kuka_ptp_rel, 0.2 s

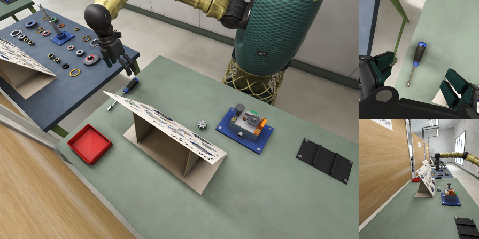R joints 149 64 38 92 -68 -93 22, 687 -573 141, 0 0 -100, 9 100 0, 112. Torso joints 407. Base. Camera 1113 -22 674, -44 -29 -85, -43 90 -8

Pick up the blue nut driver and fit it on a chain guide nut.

PTP_REL {A1 -0.30, A2 0.19, A3 -0.34, A4 0.34, A5 -0.23, A6 0.68, A7 0.07}
GRIP(112.0)
